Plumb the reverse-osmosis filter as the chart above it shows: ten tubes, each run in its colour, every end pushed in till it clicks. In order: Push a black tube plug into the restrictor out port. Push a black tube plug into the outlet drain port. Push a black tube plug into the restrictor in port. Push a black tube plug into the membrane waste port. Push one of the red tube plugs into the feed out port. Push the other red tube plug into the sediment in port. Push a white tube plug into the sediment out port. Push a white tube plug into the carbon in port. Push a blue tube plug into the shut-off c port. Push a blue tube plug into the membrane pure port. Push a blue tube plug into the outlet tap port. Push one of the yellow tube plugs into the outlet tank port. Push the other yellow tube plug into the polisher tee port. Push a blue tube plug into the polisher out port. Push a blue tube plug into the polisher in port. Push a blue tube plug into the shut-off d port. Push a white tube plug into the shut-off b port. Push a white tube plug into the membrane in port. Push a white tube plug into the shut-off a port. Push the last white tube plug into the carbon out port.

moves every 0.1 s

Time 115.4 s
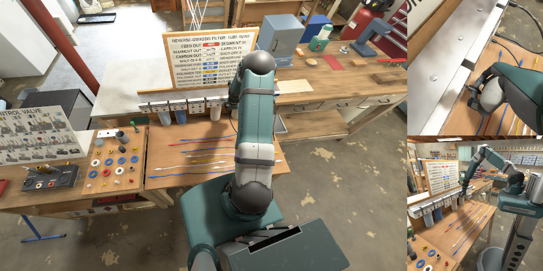C558 R535692429442575531581558510001t516535606i518557608m507545563e537567353 E482558

R499496511
R498495512
R498495513
hold
hold
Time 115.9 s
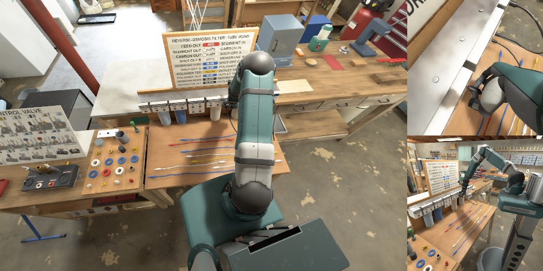C558 R535691430442575531581558509000t514535606i518557609m507545563e537567354 E482558

hold
R498496511
R497496511
R498496511
R500496511
R501497511
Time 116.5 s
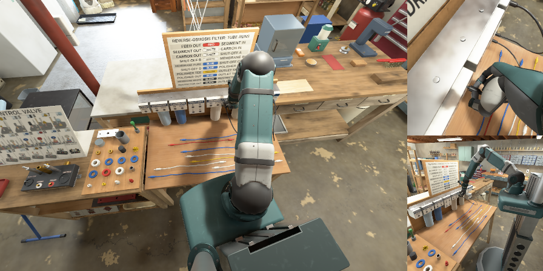C558 R535691430442575531581558509000t514536606i518557609m507545563e537567354 E482558

R501498511
R500499510
hold
R498499510
R497498510
